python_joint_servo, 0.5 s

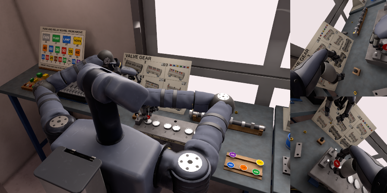R joints 90 7 -87 113 54 -97 94, 436 88 139, 0 -1 -100, 99 15 0, 24, tips 15 27 124, 24 66 125, 6 66 125, -10 42 58, -22 41 53. L joints 88 60 -74 104 89 -68 5, 554 229 201, 0 1 -100, -78 63 0, 40, tips 14 -19 124, 24 -75 125, 6 -74 125, -10 -40 66, -21 -39 60. Torso joints 618. Base. Camera -323 -330 874, 71 39 -58, 43 -90 -8
right.servo_j([1.562, 0.120, -1.513, 1.965, 0.942, -1.693, 1.632])
right.gripper.move(0.024)
right.move_thumb(0.015, 0.027, 0.124)
right.move_index(0.024, 0.066, 0.125)
right.move_middle(0.006, 0.066, 0.125)
right.move_ring(-0.010, 0.042, 0.058)
right.move_little(-0.022, 0.041, 0.053)
left.servo_j([1.539, 1.039, -1.287, 1.808, 1.554, -1.185, 0.095])
left.gripper.move(0.040)
left.move_thumb(0.014, -0.019, 0.124)
left.move_index(0.024, -0.075, 0.125)
left.move_middle(0.006, -0.074, 0.125)
left.move_ring(-0.010, -0.040, 0.066)
left.move_little(-0.021, -0.039, 0.060)
torso.move(0.618)
base.move(0.000, 0.000, 0.000)

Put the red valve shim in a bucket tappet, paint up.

right.servo_j([1.539, 0.129, -1.535, 1.969, 0.906, -1.673, 1.639])
right.gripper.move(0.009)
right.move_thumb(0.016, 0.032, 0.123)
right.move_index(0.023, 0.062, 0.125)
right.move_middle(0.007, 0.064, 0.124)
right.move_ring(-0.011, 0.042, 0.058)
right.move_little(-0.021, 0.041, 0.053)
left.move_thumb(0.015, -0.020, 0.124)
